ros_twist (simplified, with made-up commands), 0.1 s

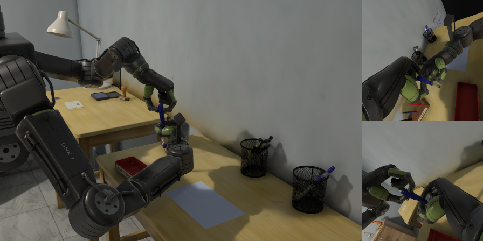R 446 -76 162, -26 96 4, 97 26 0, 1, tips 18 34 106, 19 56 108, 6 44 64, -10 42 57, -21 41 52. L 448 -84 198, 8 -5 -100, -72 69 -9, 2, tips 18 -33 107, 19 -56 109, 6 -44 65, -10 -40 58, -21 -40 53. Base. Camera -32 -1092 564, 45 83 -33, 88 -48 -2

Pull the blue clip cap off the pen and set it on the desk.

right_twist: {linear: {x: 0.000, y: 0.000, z: 0.000}, angular: {x: 0.00, y: 0.00, z: 0.00}}
right_gripper: {position: 0.000}
right_thumb: {thumb_x: 0.000, thumb_y: 0.000, thumb_z: 0.000}
right_index: {index_x: 0.000, index_y: 0.000, index_z: 0.000}
right_middle: {middle_x: 0.000, middle_y: 0.000, middle_z: 0.000}
right_ring: {ring_x: 0.000, ring_y: 0.000, ring_z: 0.000}
right_little: {little_x: 0.002, little_y: -0.002, little_z: -0.009}
left_twist: {linear: {x: 0.000, y: 0.000, z: 0.000}, angular: {x: 0.00, y: 0.00, z: 0.00}}
left_gripper: {position: 0.000}
left_thumb: {thumb_x: 0.000, thumb_y: 0.000, thumb_z: 0.000}
left_index: {index_x: 0.000, index_y: 0.000, index_z: 0.000}
left_middle: {middle_x: 0.000, middle_y: -0.010, middle_z: 0.001}
left_ring: {ring_x: 0.000, ring_y: 0.000, ring_z: 0.000}
left_little: {little_x: -0.003, little_y: -0.008, little_z: -0.010}
cmd_vel: {linear: {x: 0.000, y: 0.000}, angular: {z: 0.00}}
